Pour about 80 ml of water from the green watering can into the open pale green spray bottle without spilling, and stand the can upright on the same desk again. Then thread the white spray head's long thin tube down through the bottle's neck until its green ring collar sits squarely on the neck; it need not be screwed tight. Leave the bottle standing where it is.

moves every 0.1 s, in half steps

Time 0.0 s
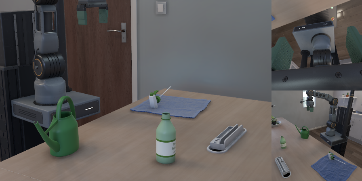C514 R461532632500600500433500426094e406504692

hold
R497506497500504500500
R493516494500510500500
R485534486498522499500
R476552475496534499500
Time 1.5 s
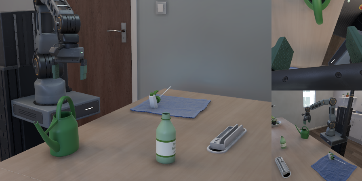C514 R439581611498600492402500522094e407504688

R492518492498512499500
R497506497
hold
hold
R500500500500500500460
R499506498496500501460
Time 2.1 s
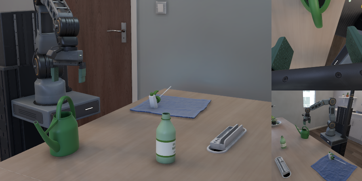C514 R439583610498600491403500525094e407504687

R498514493489500503460
R496528486480500505460
R493540481473500507460
R493548479474500505468
R495550480480500505500
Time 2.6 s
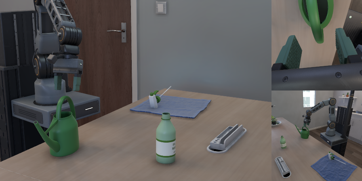C514 R437591606493596473403500526057e407504687

R496542484489500503500
R497532489494500500500
R498520493
R499510496
R499504498
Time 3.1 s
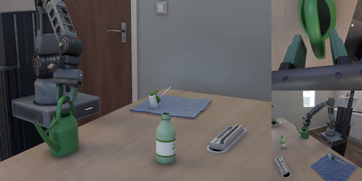C514 R436599603492594467403500526043e410505682

hold
hold
R502500501500500500460
R500500500500500500460
R500500500500500500460
hold
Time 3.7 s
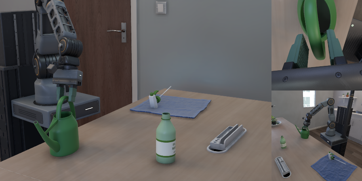C514 R436599603492594467403500526035e410505682

R500500500500500500465
hold
hold
hold
hold
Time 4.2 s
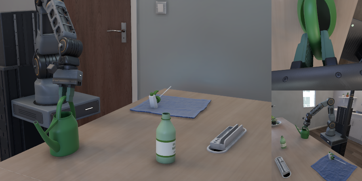C514 R436599603492594467403501526017e410505682

hold
R500496500
R500484500e501484498
R500466500e501466498
R501452498e499456502
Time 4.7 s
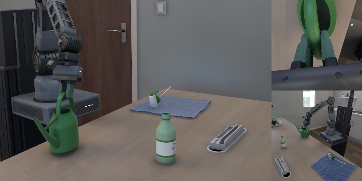C514 R436595603492594468403500526017e410501682

R500444500e496456507
R500446500e496458507
R500454500e499460504
R500458500e499460502
R500458500e499460502
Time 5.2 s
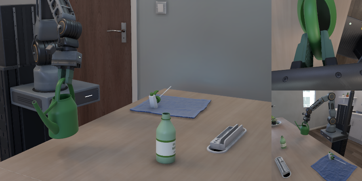C514 R436582603492594468403500526017e409490683

R500460500e500460500
R500472500e504462495
R500486500e504478493
hold
hold
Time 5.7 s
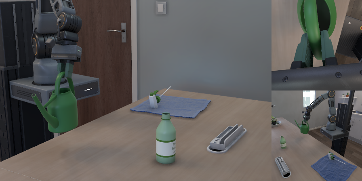C514 R436577603492594468403500526017e410482682

hold
hold
R510496503500498500500
R523496508502492501500
R544494514504486501500
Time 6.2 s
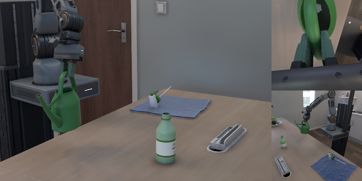C514 R440577604493595469402500522017e410482682

R564490518506480500500
R583488523509474498500
R594486526511472499500
R600486530511470499500
R598486529511468499500
